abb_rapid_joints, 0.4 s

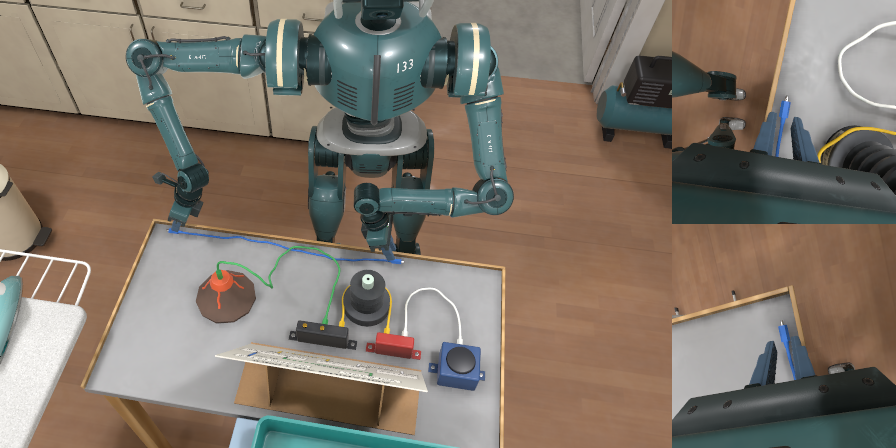R joints 52 93 -103 116 -138 59 145, 232 -523 47, 1 -39 -92, -99 12 -6, 22. L joints 45 15 -88 106 -141 111 172, 300 59 45, 9 33 -94, 99 -12 5, 22. Torso joints 469. Base. Camera 1208 -28 1393, -59 -4 -80, -5 100 -1
T_ROB_R: MoveAbsJ [51.7,92.9,-102.5,115.7,-138.3,59.5,145.3], vmax, fine, tool0;
T_ROB_R: g_MoveTo 21.6;
T_ROB_L: MoveAbsJ [44.5,14.8,-88.4,105.5,-140.8,111.0,172.2], vmax, fine, tool0;
T_ROB_L: g_MoveTo 21.6;
Set_torso [468.6];
Set_base [0.0,0.0,0.0];

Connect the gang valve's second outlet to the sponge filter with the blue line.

T_ROB_R: MoveAbsJ [49.9,90.2,-103.7,111.1,-139.4,56.5,146.1], vmax, fine, tool0;
T_ROB_L: MoveAbsJ [43.4,16.0,-88.9,102.6,-142.2,107.7,172.0], vmax, fine, tool0;
